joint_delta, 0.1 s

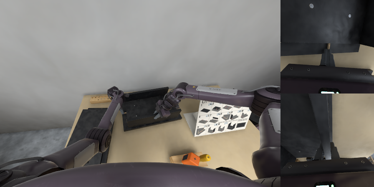R joints 83 44 -111 98 -49 10 40, 441 -111 878, -9 41 -91, -98 -21 0, 18. L joints 31 -7 -6 53 54 -105 58, 511 146 803, -29 -22 -93, -92 -20 33, 0. Torso joints 798. Base. Head 0 50. Camera 129 -3 1505, 64 0 -77, 0 -100 0

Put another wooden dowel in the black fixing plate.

R488488496488511496497482 L506491505491499507503501 T499 B500500500
